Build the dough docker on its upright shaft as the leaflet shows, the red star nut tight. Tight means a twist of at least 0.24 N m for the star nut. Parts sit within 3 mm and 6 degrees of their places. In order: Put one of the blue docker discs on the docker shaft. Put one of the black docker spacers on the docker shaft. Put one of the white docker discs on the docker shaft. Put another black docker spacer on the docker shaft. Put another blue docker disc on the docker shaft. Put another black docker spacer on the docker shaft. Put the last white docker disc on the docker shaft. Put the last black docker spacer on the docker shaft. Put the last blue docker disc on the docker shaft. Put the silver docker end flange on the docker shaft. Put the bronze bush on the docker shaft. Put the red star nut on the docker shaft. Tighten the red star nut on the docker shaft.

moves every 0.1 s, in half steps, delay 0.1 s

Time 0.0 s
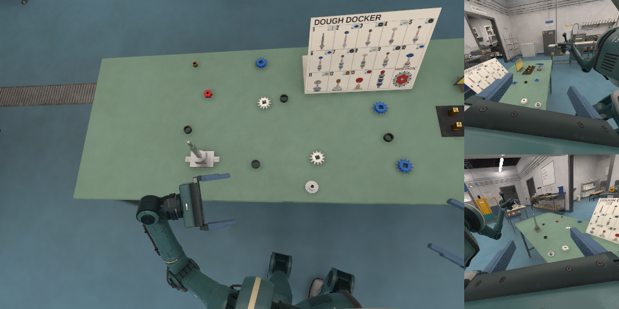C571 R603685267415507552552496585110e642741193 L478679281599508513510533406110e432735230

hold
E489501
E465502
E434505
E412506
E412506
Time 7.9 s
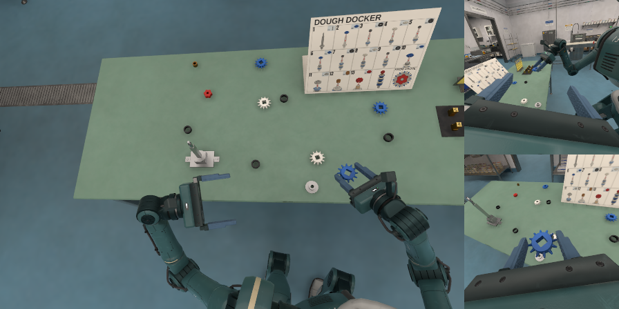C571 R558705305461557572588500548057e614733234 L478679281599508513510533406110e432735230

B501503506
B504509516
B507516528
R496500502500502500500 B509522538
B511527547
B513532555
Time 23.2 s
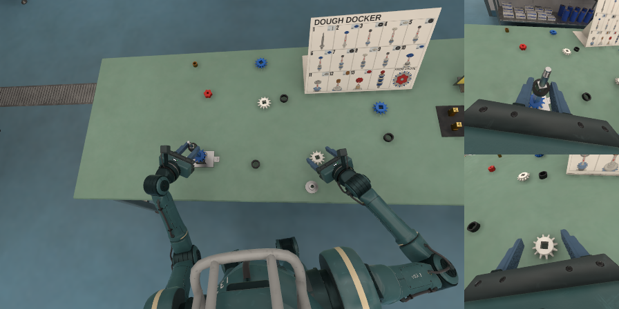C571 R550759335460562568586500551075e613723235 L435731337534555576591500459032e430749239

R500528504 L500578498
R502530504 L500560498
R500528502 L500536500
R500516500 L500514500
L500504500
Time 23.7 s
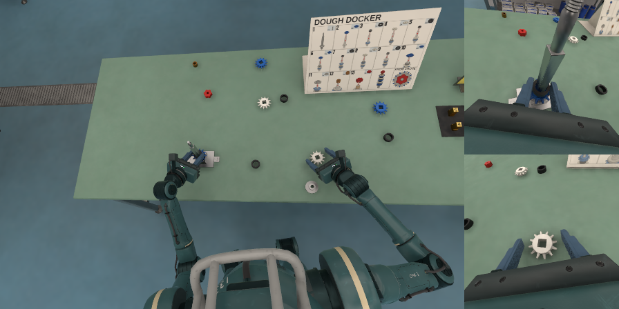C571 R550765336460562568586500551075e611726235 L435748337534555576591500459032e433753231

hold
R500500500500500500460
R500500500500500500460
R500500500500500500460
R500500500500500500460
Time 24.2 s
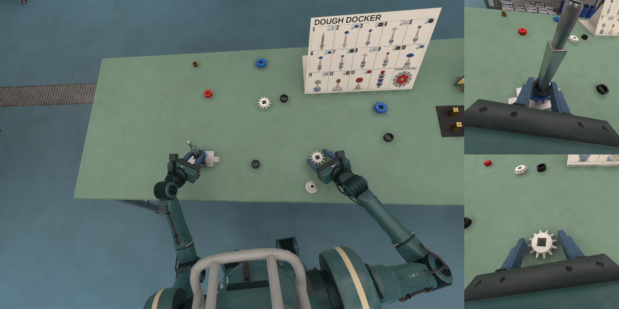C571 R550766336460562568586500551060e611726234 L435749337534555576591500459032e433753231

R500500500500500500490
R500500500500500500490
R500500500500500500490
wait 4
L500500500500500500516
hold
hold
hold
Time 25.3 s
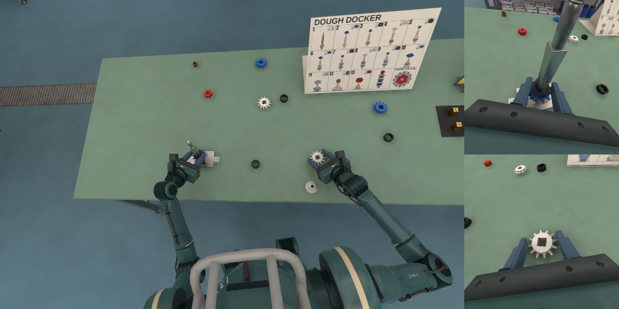C571 R550766336460562568586500551057e611726234 L435749337534555576591500459042e433753231

hold
hold
R496484500 L496494485
R490458501500498500500e511484513 L484480462e484506478
R466442502500490500500e510480533 L462468443500496500500
R429448504500476500500 L434462438500492500500
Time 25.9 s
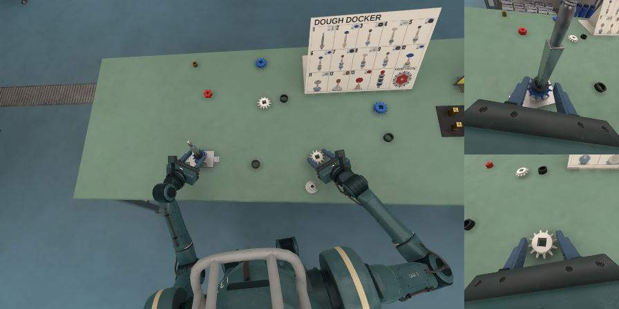C571 R549762336460562568586500551057e612725235 L434747334534555576591500459048e432753228

R403458507500466500500 L413466448500486500500
R390462508500462500500 L393474464500478500500
R391464506500462500500 L386482477500474500500
R391466506500462500500 L381482481500472500500
R391466504500464502500 L393484482500476500500e464494496
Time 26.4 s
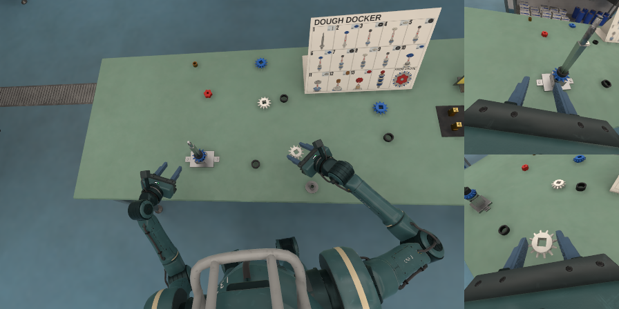C571 R525751338443562554569499572057e607725253 L411739322522555580596500473048e424754223

R391464504500466502500 L411486484502480500500e466494494
R393462504500466500500 L439492489502486500500
R395462506500466500500 L470496495
R397460507500466500500
R397456505500464502500
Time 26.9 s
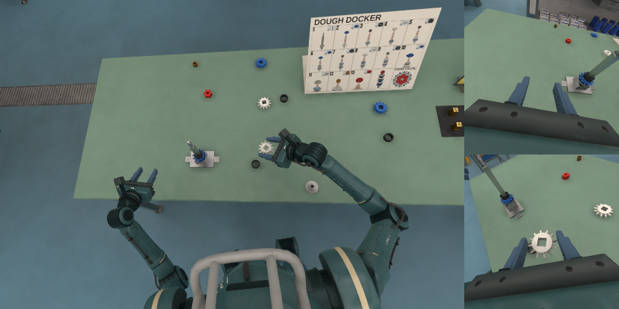C571 R497742339429562534543500590057e590730273 L392737318510554583599500488048e417753222

R399450503502464500500
R403448503502464500500
R407444504500464500500
R409440504500464502500
R413436502500462502500e400452549
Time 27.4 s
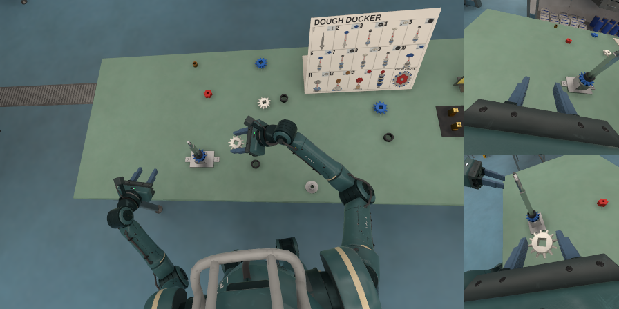C571 R471729340422562509511500599057e567724292 L392736318510554583599500488048e417753222

R419434501500462500500
R430438500500466500500
R446448500502472500500
R466464500502482500500
R486484500500492500500
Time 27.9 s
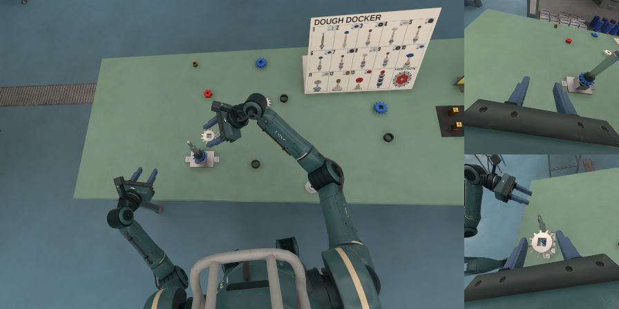C571 R451713340423562483479500598057e543709302 L392737318510554583599500488048e417753222

hold
hold
hold
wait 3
R502502500
hold
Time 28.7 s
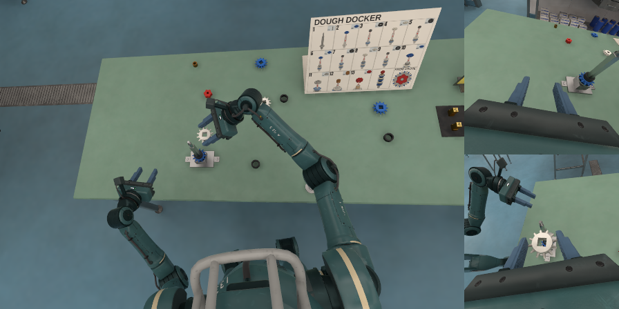C571 R449711341424562481476500597057e541707303 L392737318510554583599500488048e417753222

hold
hold
R476500495
R453500491
R439500485500502500500
R443500486
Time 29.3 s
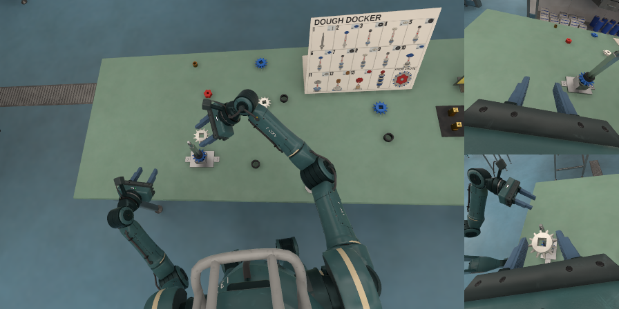C571 R445711340424562481476500597057e537706303 L392736318510554583599500488048e417753222

R455502489
R468506494
R480508496
R490508497
R496518500
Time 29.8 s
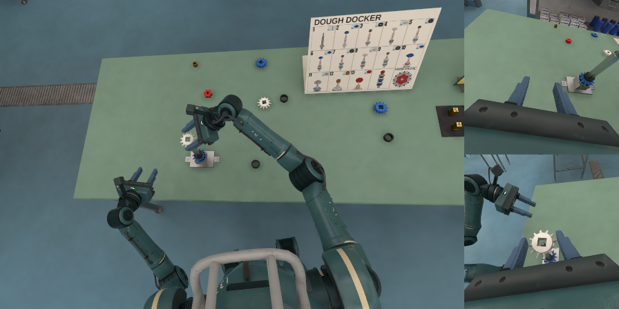C571 R434712337424562482477500597057e530704302 L392737318510554583599500488048e417753222

R500530500
R500546500
R500558500
R500556500
R500550500
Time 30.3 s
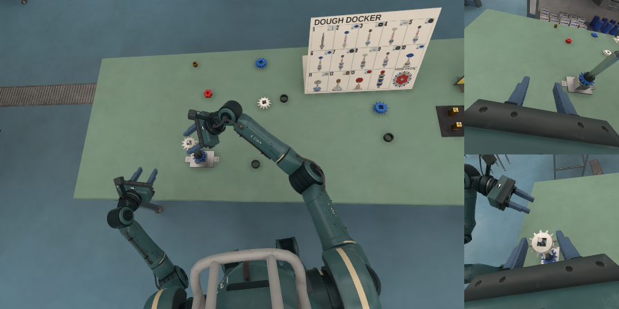C571 R434722337424562481477500597057e531709300 L392736318510554583599500488048e417753222

R500558500
R500574502e496534481
R500584502
R500580500500502500500
R500560500
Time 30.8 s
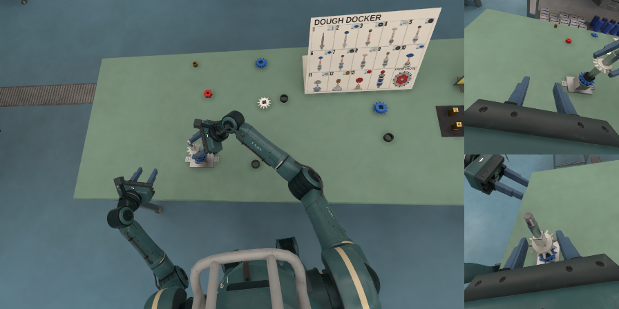C571 R434739337424562481476500597057e530716297 L392737318510554583599500488048e417753222

R500538500
R500516500
R500506500
hold
hold
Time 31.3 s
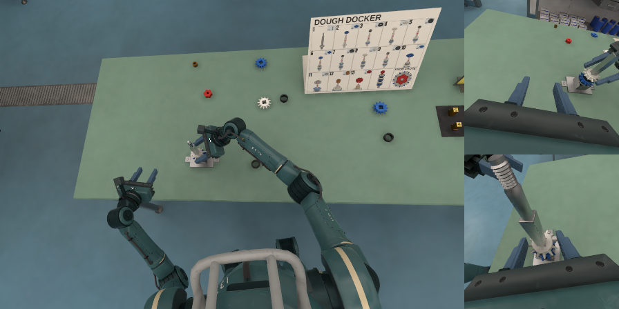C571 R434748337423562482477500597057e530719295 L392736318510554583599500488048e417753222

R500500500
hold
hold
hold
R500500500500500500515
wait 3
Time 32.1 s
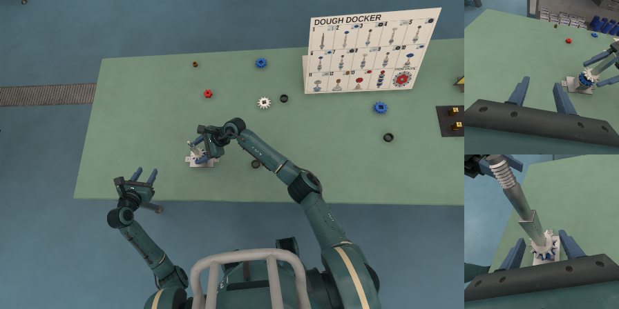C571 R434748337424562482477500597072e530719295 L392737318510554583599500488048e417753222

R510494503 L512502499500502500503
R537482510 L543508495498508500500
R568474518500502500503 L578512489498514500500
R594474521500510500500 L602516485498518500500
R609482518500520500500 L616518485500520500500
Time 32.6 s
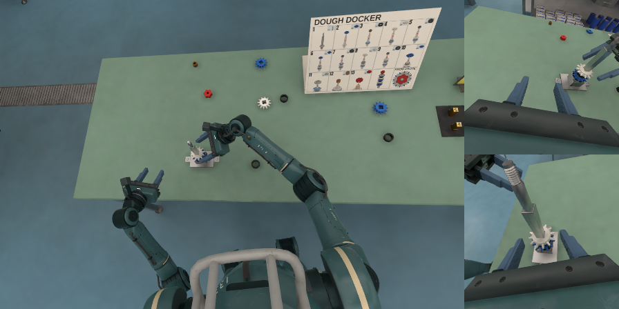C571 R441745339423562483478500598072e536720296 L400738317514555582599500483051e421754220

R615494515500528502500 L622518487500522500500
R617504515500534502500e615538462 L622518491498522500500e541508476
R617510515500538502500 L623520496498524500500e536506482
R615510515502538500500 L621520497498524500500e537504490
R617510513502538500500 L622520504498526500500e538502498
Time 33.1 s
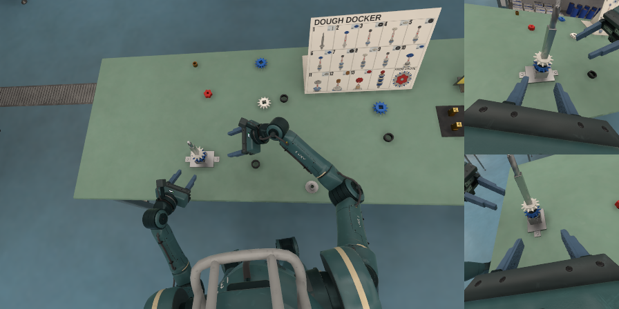C571 R470743343421561503504499600075e565728289 L430743315529556578594501465051e433757214

R617508515500536502500 L620520509498526500500e529498507
R617510515500536502500 L619520517498528500500e512496517
R619510517502536500500 L616520523498528500500e499496530
R617510519502536500500 L611520531498528502500e499494542
R618510523500538502500 L611522534498526502500e502490551
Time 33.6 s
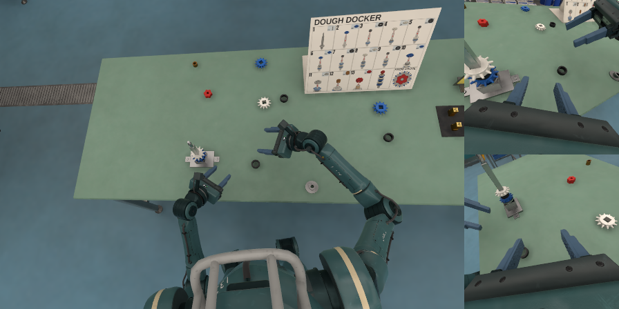C571 R501745347426560531537498593075e590729274 L462748318546557568583500444051e438756217

R618510525500538502500 L608522538498524500500e502486555
R618510527502538502500 L597530537498520500500e505484549
R617510529502538500500 L571542534500514500500e502488536
R617510531500538500500 L542542525e500494518
R619510533500538500500 L517526512
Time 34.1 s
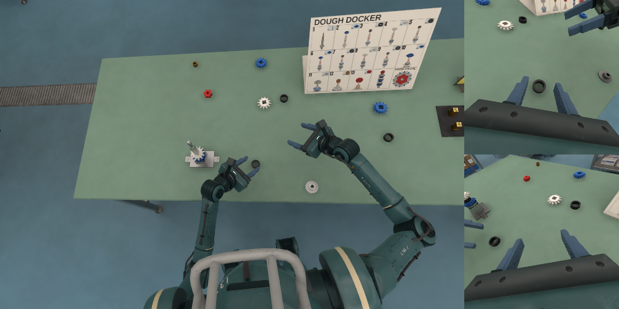C571 R533748353440558555566498575075e606723260 L488755328558559556570500428051e440753230

R619508535502538502500
R621510538502538502500
R618510541502538500500 L498500502
R618510543502540500500
R618510543500540500500
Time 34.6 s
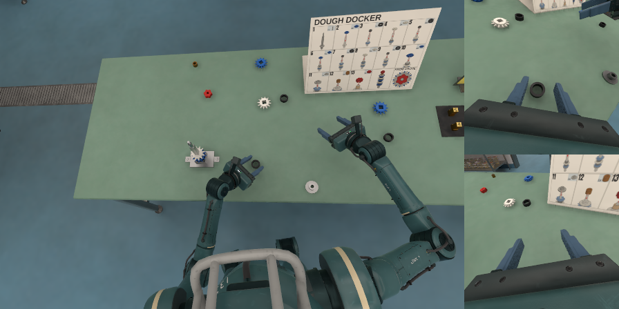C571 R564750363461557573588498548075e613718253 L491758329559558556569500428051e440753230

R618510543500538502500
R620508546502538502500
R620508546502538500500
R618508543502540500500
R616512543502540500500
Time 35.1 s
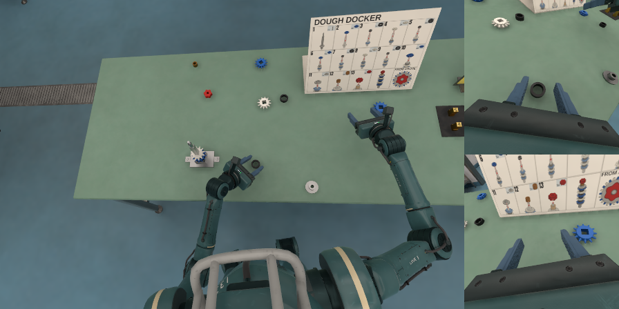C571 R595752374487556582599499516075e611720254 L491758330559558556569500428051e440753230

R602520544502534500500
R568536542500522500500
R534542534500512500500
R512526519
hold
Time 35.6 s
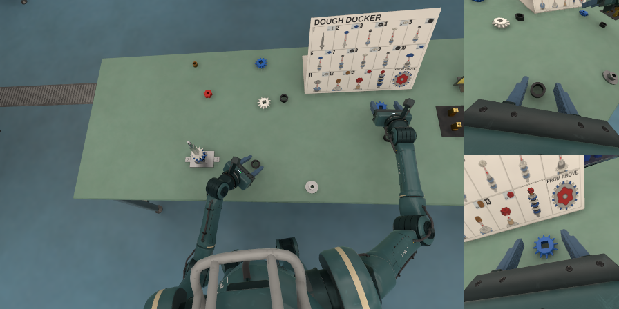C571 R617759384507555583600500491075e604723264 L491758330558558556569500428051e440753230

hold
hold
hold
hold
R498500500 L498500500
hold
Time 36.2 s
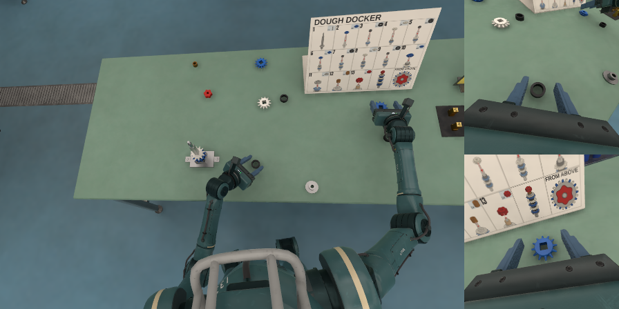C571 R617760385508555583600500491075e603724265 L491758330559558556569500428051e440753230

hold
hold
L500514502
L501528506
L501532506
L502524504
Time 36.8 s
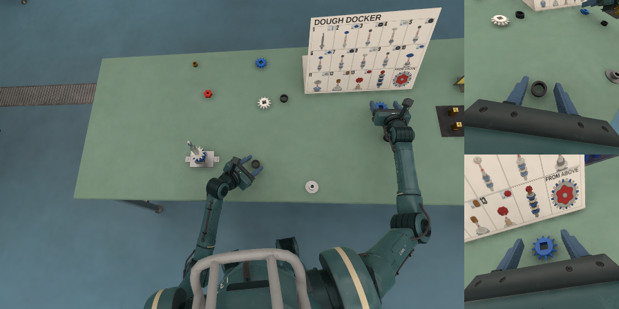C571 R617760385508555583600500491075e603724265 L490761330559558556569500428051e440753230

L500514502
hold
hold
L500500500500500500460
L500500500500500500460
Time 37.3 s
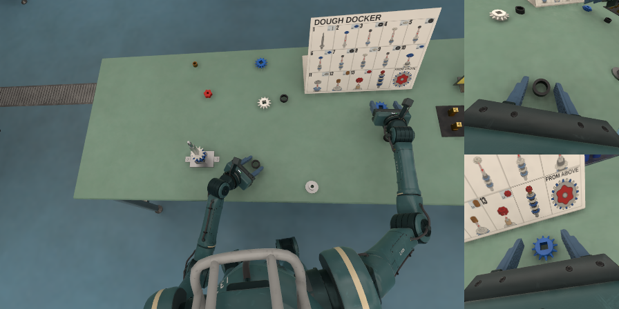C571 R617760385508555583600500491075e603724265 L491764331559558556569500428051e440753230

L500500500500500500460
L500500500500500500463
hold
hold
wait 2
L496470498
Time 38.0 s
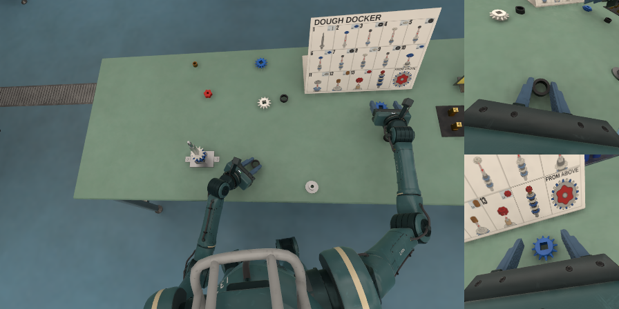C571 R617760385508555583600500491075e603724265 L491764331559558556569500428032e440753230

L486440496
L459424489500496500500
L434424481500492500500e466500502
L418428475500490500500e458500497
L416430475498490500500e460498500
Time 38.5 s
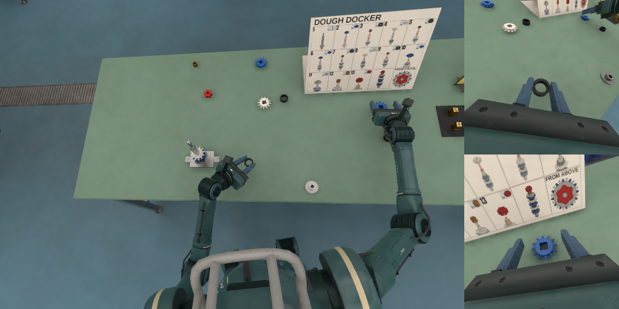C571 R617760385508555583600500491075e603724265 L482750328557558558572500430032e436753231

L414430474498490500500e459494504
L414430476500490500500
L412432480500492500500
L411430486500492500500
L410430494500490500500
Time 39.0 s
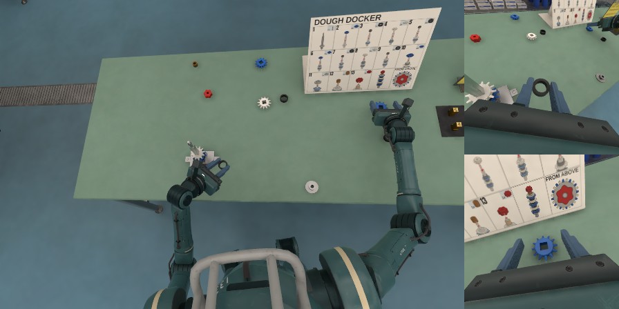C571 R617760385508555583600500491075e603723265 L460732321551558563577500437032e426752232

L409430502500488500500
L410432514500488500500
L413436526500488500500
L424446534500488502500
L444460534500490502500
